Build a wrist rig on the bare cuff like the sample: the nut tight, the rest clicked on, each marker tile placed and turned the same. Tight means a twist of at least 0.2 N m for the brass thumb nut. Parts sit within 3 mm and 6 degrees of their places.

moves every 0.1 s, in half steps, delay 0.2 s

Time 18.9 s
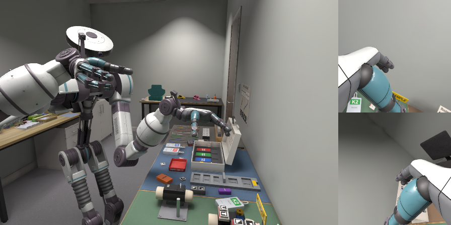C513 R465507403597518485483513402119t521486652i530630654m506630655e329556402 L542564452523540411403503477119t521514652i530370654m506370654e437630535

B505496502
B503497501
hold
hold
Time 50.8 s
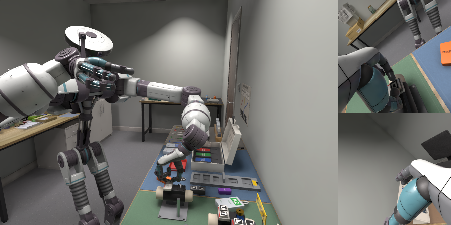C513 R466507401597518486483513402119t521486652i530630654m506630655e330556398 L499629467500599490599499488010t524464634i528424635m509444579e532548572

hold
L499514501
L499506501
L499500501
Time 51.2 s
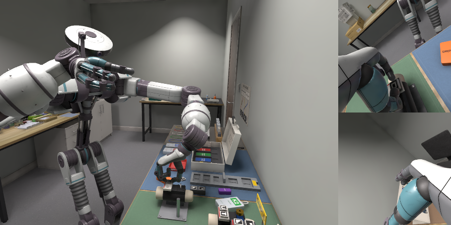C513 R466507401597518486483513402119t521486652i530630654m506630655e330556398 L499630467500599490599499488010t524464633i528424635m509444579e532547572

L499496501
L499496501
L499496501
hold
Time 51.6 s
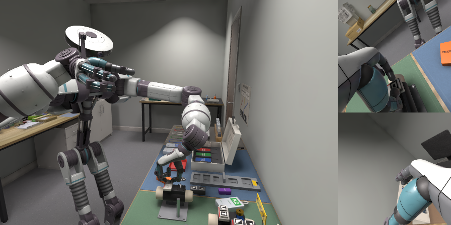C513 R466507401597518486483513402119t521486652i530630654m506630655e330556398 L499629467500600490599499488009t524464634i528424636m509444579e533547572

hold
Lt501489495i501510495
Lt500496499i500504499
Lt500501500i500499500
hold
Lt500501500i500498500
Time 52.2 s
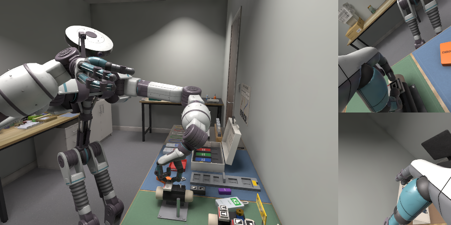C513 R466507401597518486483513402119t521486652i530630654m506630655e330556398 L499629468500600490599499488010t524464634i527424636m509444579e533547572

Lt500502500i500498500
Lt500504500i500497500
Lt500506500i499492500m500501505
Lt500504499i498493499m500502508
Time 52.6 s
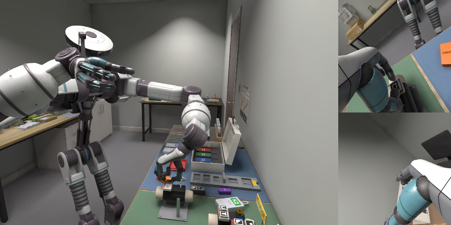C513 R466507401597518486483513402119t521486652i530630654m506630655e330556398 L499629468500600490599499488013t524467634i527422636m509444579e533547572

Lt500500499m500502509
L500500500m500500507
L500494500m500499505
L500486500m500499504
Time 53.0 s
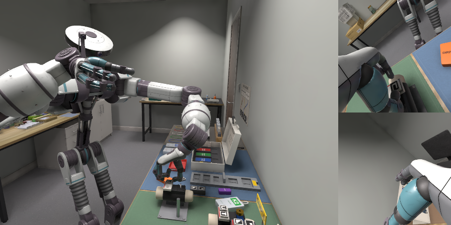C513 R466507401597518486483513402119t521486652i530630654m506630655e330556398 L499629468500600490599499488018t524469633i525415635m509447589e533547572

L503480500
L506478500500496500500t500502500i500498500
L517470502496486496500e509478526
L529462504490476494500e513470549
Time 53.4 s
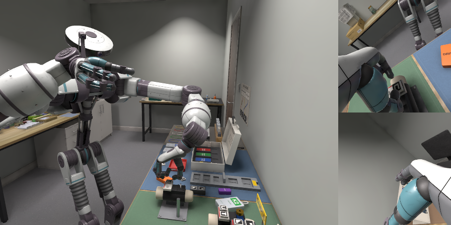C513 R466507401597518486483513402119t521486652i530630654m506630655e330556398 L500625468500600490599499489019t524469633i525414635m509446593e533546573

L542462507485470492500e512472564
L550468510483466493500e510480573
L555476514483464493500
L555482516483464493500
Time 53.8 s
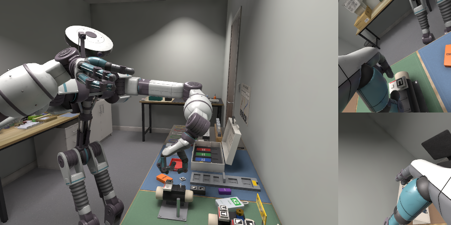C513 R466507401597518486483513402119t521486652i530630654m506630655e330556398 L508618468508598482599493510021t524471633i525413635m509446593e535540585

L555488522483464493500
L555490525481464494500e501492584
L553494531483466495500e498494584
L550496537483466495500e495496584
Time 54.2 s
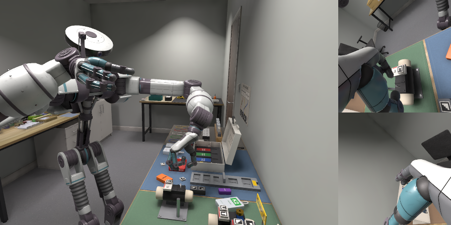C513 R466507401597518486483513402119t521486652i530630654m506630655e330556398 L520615472519595474593491536021t524471633i525413635m509446593e536538601

L546500541481464497500e491498586
L544502544483464498500
L540504549483464498500
L534508552484464500500
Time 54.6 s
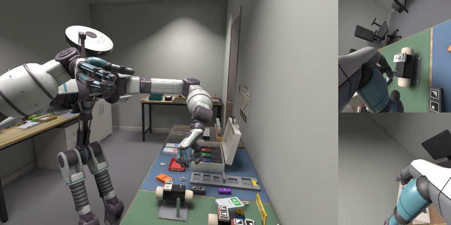C513 R466507401597518486484513402119t521486652i530630654m506630655e330556398 L530614480528591469580495559021t524471633i525413635m509446593e535537618

L530508553485464502500
L526508555486464504500e478496576
L521510558486464507500e475498577
L518510558488464508500e473500572
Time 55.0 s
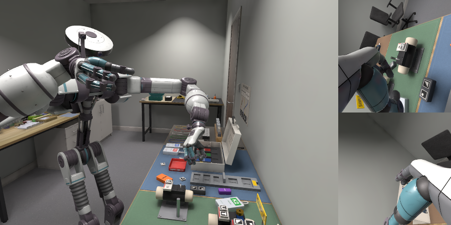C513 R466507401597518486483513402119t521486652i530630654m506630655e330556398 L537616491536588468562503578021t524471633i525413635m509446593e531537635

L514512560489464509500
L511512560489464509500
L507514562489464509500
L504514562489464509500
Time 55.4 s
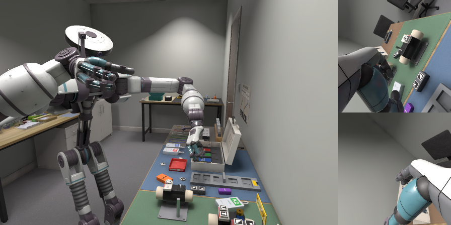C513 R466507401597518486483513402119t521486652i530630654m506630655e330556398 L540618503538588471539513591021t524471633i525413635m509446593e525539650

L501514562489462509500
L498514562489462509500
L495514560488464508500
L495512560489464509500
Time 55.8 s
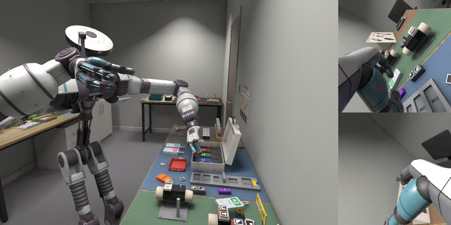C513 R466507401597518486483513402119t521486652i530630654m506630655e330556398 L541621516539589475512522597021t524471633i525413635m509446593e516546664

L492514560489462509500
L491514559489462509500
L488516559489464509500
L488514559489464509500
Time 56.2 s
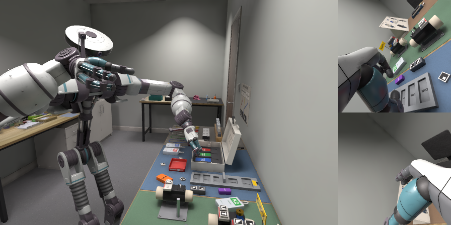C513 R466507401597518486483513402119t521486652i530630654m506630655e330556398 L539624529539589478485530594021t524471633i525413635m509446593e507548675

L487514558491462510500
L485516556492462512500
L485514556494464513500
L484516558494464513500
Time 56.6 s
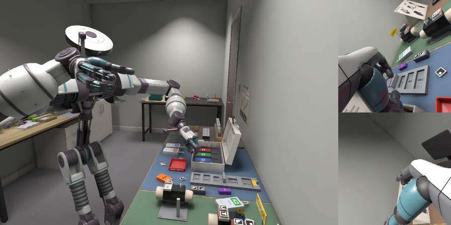C513 R466507401597518486483513402119t521486652i530630654m506630655e330556398 L536626541537591482458534584021t524471633i525413635m509446593e501546682

L482516556497464513500
L481516555497464516500
L482516556498464517500
L481518555500464518500
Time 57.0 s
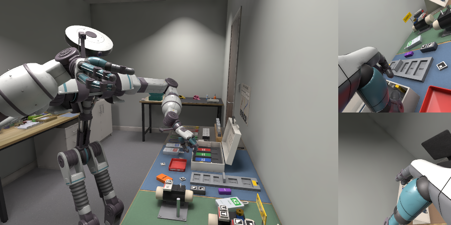C513 R466507401597518486483513402119t521486652i530630654m506630655e330556398 L533629553532594487435532569021t524471633i525413635m509446593e497543686

L479518554500464518500
L479518554500464518500
L479518554503464518500
L478518552503464518500
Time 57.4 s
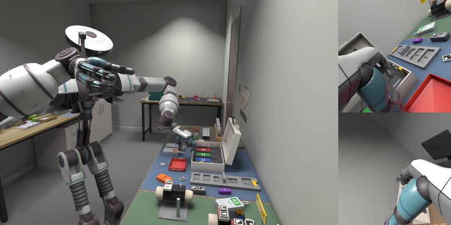C513 R466507401597518486483513402119t521486652i530630654m506630655e330556398 L528633565522597492416523549021t524471633i525413635m509446593e495540689

L476520551503464518500
L476524551503464518500
L480526547504466520500
L482526538504466520500
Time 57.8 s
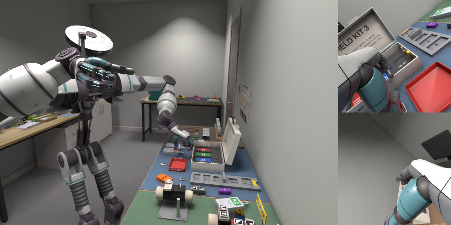C513 R466507401597518486483513402119t521486652i530630654m506630655e330556398 L523637576511599497404512526021t524471633i525413635m509446593e493538691

L490522523504472514500
L495518512504480511500
L499510504503488505500
hold
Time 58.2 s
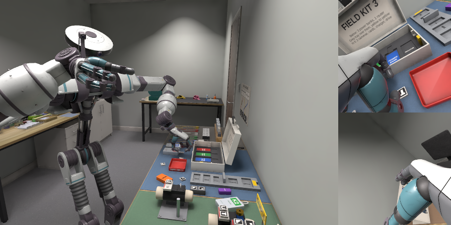C513 R466507401597518486483513402119t521486652i530630654m506630655e330556398 L520642582501600499400501506021t524471633i525413635m509446593e494540690

hold
hold
L499516499500504500500
L499534499500508500500
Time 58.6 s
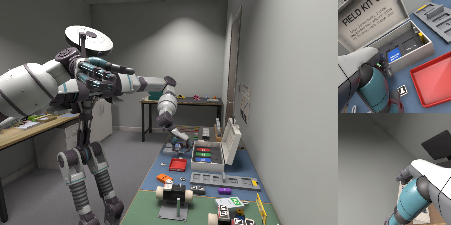C513 R466507401597518486483513402119t521486652i530630654m506630655e330556398 L520642582500600500400500504021t524471633i525413635m509446593e495540689

L500546500501508501500
L500544500
L501536499500502500500
L499526499
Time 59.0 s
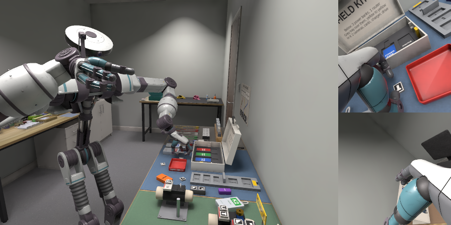C513 R466507401597518486483513402119t521486652i530630654m506630655e330556398 L520650582500600501400500508021t524471633i525413635m509446593e496544688

L501516501
L501508501
hold
Li499500500
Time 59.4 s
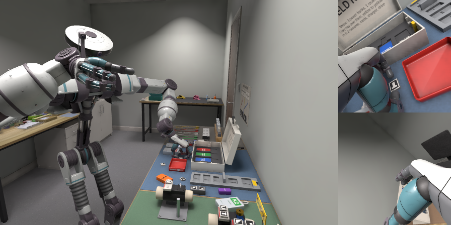C513 R466507401597518486483513402119t521486652i530630654m506630655e330556398 L520654582500600501400500509021t524471633i525413635m509446593e496546687

Lt500498500i500502500
Lt500495500i500505500
hold
Li501505500
Lt500498500i501505500
Li501505500
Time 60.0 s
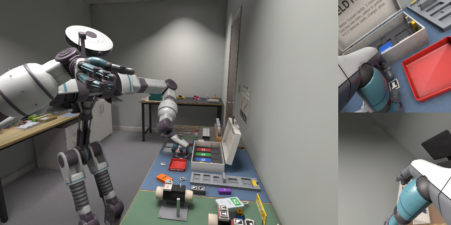C513 R466507401597518486483513402119t521486652i530630654m506630655e330556398 L520654582500600501400500509015t524467633i526418635m509446593e496546687

Lt500498500i500505500
Lt500497500i500505500
Lt500496500i500505500
Lt500499499i500502499m500500499
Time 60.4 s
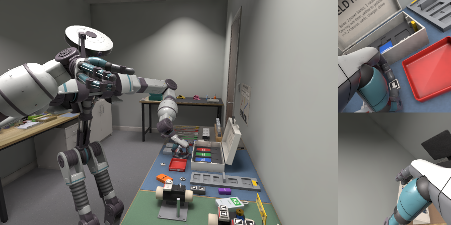C513 R466507401597518486483513402119t521486652i530630654m506630655e330556398 L520654582500600501400500509010t524465634i526424635m509446593e496546687

Lt501496497i501504497m500500496
Lt501493496i501506496
Lm500500496
L500496500t500492497i501508497m500500496
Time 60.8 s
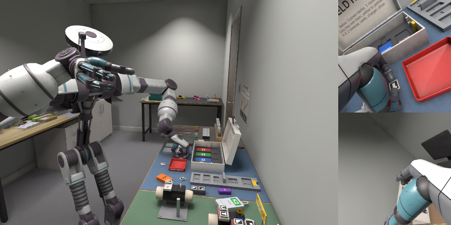C513 R466507401597518486483513402119t521486652i530630654m506630655e330556398 L520654582500600501400500509009t524464633i526424635m509445590e496546687

L500488500m500500496
L500480500m500500496
L500472500
L500466500m500500496
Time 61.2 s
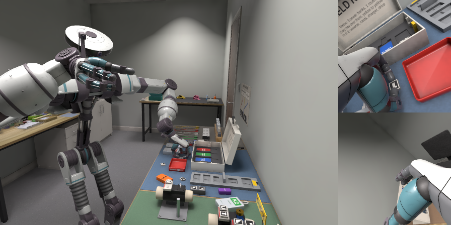C513 R466507401597518486483513402119t521486652i530630654m506630655e330556398 L520652582500600501400500509009t524464633i526424636m509445585e496545688

L500462500
L499474499t501492497m500500497
Lm500499498
hold
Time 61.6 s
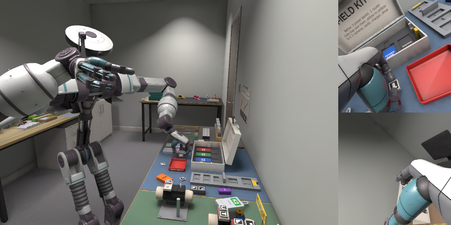C513 R466507401597518486483513402119t521486652i530630654m506630655e330556398 L520645582500600501400500509009t523464634i526424636m509445581e495541689

hold
L501492499499504499500
L502480494500512497500
L509466481498522493500
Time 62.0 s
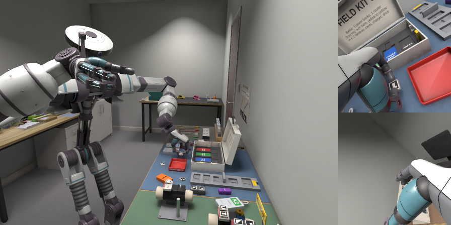C513 R466507401597518486483513402119t521486652i530630654m506630655e330556398 L520645582500600501400500509010t524464634i526424636m509444579e494541689

L516460466498532490500
L521462455498538487500
L522468448498538487500
L523472443498538487500
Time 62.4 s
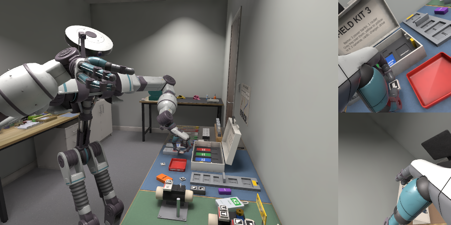C513 R466507401597518486483513402119t521486652i530630654m506630655e330556398 L522638577505600500404505526010t524464634i526424636m509444579e493538691

L525474442498538487500
L522478442498538487500
L520480441498538487500
L522482439499538489500
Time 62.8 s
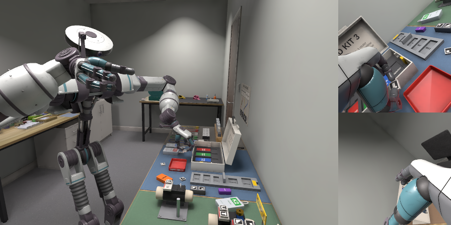C513 R466507401597518486483513402119t521486652i530630654m506630655e330556398 L528632565514599497415514551010t524464634i526424636m509444579e495540689

L520484438499538489500e520514480
L520484438499538489500e523510477
L520484435501540487500e525512474
L520484435502538489500e525518474
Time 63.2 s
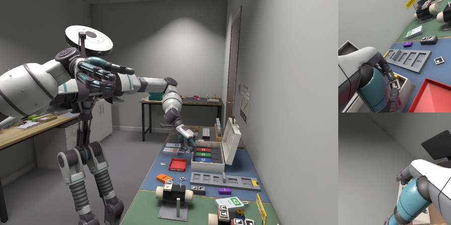C513 R466507401597518486483513402119t521486652i530630654m506630655e330556398 L532629553520598493433519572010t524464634i526424636m509444579e499543685

L516488437502538491500
L516486437502538491500
L516486437504538493500
L513488434504538496500
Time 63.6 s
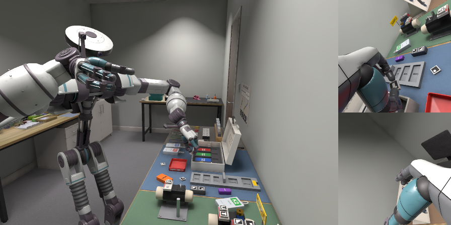C513 R466507401597518486483513402119t521486652i530630654m506630655e330556398 L536626539525596488457522588010t524464634i526424636m509444579e505547678

L513488434504538496500
L510488434505538494500
L507490434505538494500
L506490433505538494500
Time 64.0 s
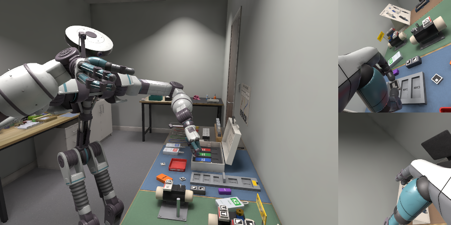C513 R466507401597518486483513402119t521486652i530630654m506630655e331556398 L539623525526595485484520597010t524464634i526424636m509444579e512550669

L506490433505536494500e541494435
L503490433507536493500
L501492432507538493500
L497494434505538494500
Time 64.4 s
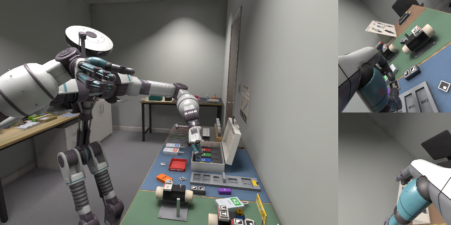C513 R466507401597518486483513402119t521486652i530630654m506630655e330556398 L540621510526595482514515598010t524464634i526424636m509444579e521549655

L495492434507538495500
L492492434508538494500
L487494433507538493500
L483494434505538494500e526504419
